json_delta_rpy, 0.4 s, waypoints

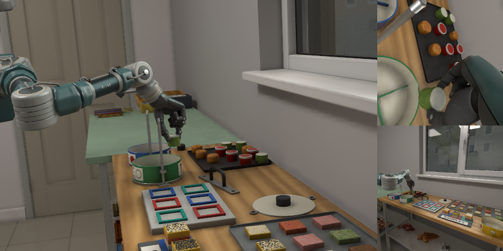R 327 -549 972, -5 -29 -96, 100 4 -6, 20, tips 15 22 124, 15 69 125, 6 44 69, -10 41 61, -22 40 55. Base. Camera -722 -1538 1272, 74 65 -18, 65 -76 -7

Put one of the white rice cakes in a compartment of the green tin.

{"arm": {"position": {"x": -24.4, "y": 8.6, "z": -29.5}, "rotation": {"roll": 0.4, "pitch": 0.3, "yaw": 0.4}, "grip": 0.05, "thumb": {"thumb_x": 0.8, "thumb_y": 3.0, "thumb_z": -0.6}, "index": {"index_x": 0.7, "index_y": -3.1, "index_z": -0.2}, "middle": {"middle_x": -0.1, "middle_y": 0.0, "middle_z": 0.4}, "ring": {"ring_x": -0.1, "ring_y": -0.3, "ring_z": 0.4}, "little": {"little_x": 0.2, "little_y": 0.0, "little_z": -0.1}}}
